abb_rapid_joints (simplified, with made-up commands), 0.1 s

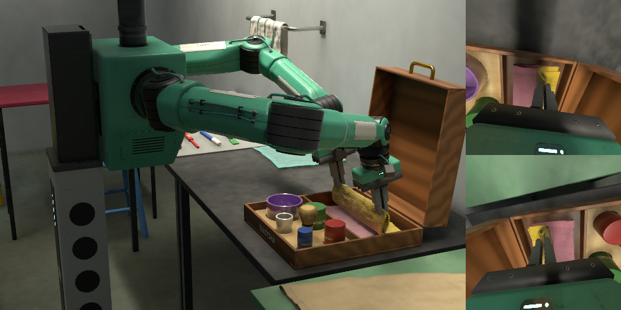R joints 101 71 -115 109 -98 64 -50, 564 -415 97, 22 4 -97, -98 1 -22, 6. L joints 95 -10 -107 76 -94 71 -2, 563 -203 97, 22 -3 -98, 98 0 22, 4. Torso joints 596. Base. Camera -321 -1751 732, 33 89 -30, 94 -35 -1
T_ROB_R: MoveAbsJ [101.2,70.8,-114.7,108.9,-98.0,64.1,-50.0], v10, fine, tool0;
T_ROB_R: g_MoveTo 5.7;
T_ROB_L: MoveAbsJ [94.6,-10.4,-106.8,75.9,-94.3,71.4,-1.5], v10, fine, tool0;
T_ROB_L: g_MoveTo 3.8;
Set_torso [595.9];
Set_base [0.0,0.0,0.0];

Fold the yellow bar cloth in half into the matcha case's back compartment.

T_ROB_R: MoveAbsJ [100.3,71.2,-115.7,109.6,-98.4,63.4,-49.6], v100, fine, tool0;
T_ROB_R: g_MoveTo 7.3;
T_ROB_L: MoveAbsJ [93.5,-10.5,-107.6,77.0,-95.0,70.6,-0.1], v100, fine, tool0;
T_ROB_L: g_MoveTo 1.4;
Set_torso [600.2];
